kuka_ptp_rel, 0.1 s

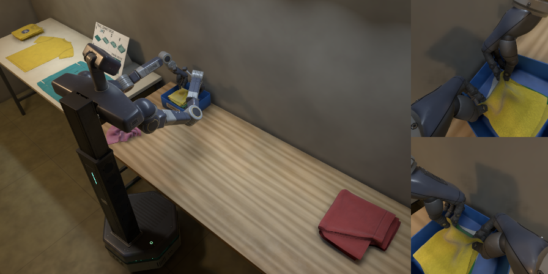R joints 7 66 -53 47 58 -64 31, 661 11 911, -24 42 -87, 97 13 -21, 3, tips 16 35 125, 23 52 126, 3 55 125, -12 45 120, -28 49 109. L joints 10 67 -40 43 48 -77 -8, 669 103 912, -23 -2 -97, -87 45 20, 4, tips 18 -35 125, 23 -54 127, 4 -56 125, -13 -47 122, -28 -49 109. Torso joints 574. Base. Camera -715 -1269 2305, 54 47 -69, 61 -79 -6

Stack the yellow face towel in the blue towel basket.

R: PTP_REL {A1 -0.36, A2 -0.11, A3 0.16, A4 -1.06, A5 0.11, A6 0.62, A7 -0.71}
R: GRIP(0.1)
L: PTP_REL {A1 -0.52, A2 0.29, A3 0.18, A4 -1.72, A5 0.21, A6 0.63, A7 -0.76}
L: GRIP(0.0)
